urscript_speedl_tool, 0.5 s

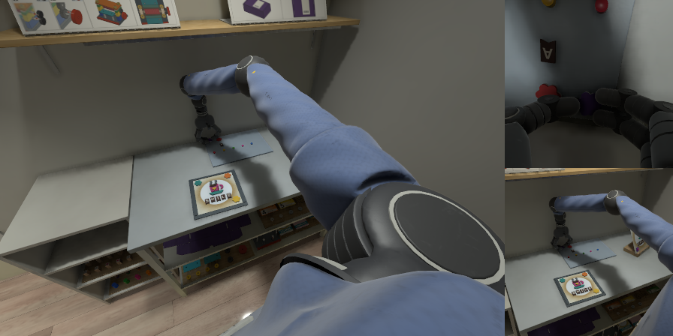R -262 674 952, 4 100 6, -90 6 -43, 17, tips 0 -23 159, 15 17 160, -15 16 160. Camera 1496, 0 69 72, 100 0 0

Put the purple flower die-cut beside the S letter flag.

speedl(in_tool([0.126, 0.040, -0.067, -0.01, 0.01, 0.00]), a=5)
rq_move(250)
set_thumb([0.000, 0.000, 0.000])
set_index([0.000, 0.000, 0.000])
set_middle([0.000, 0.002, 0.002])
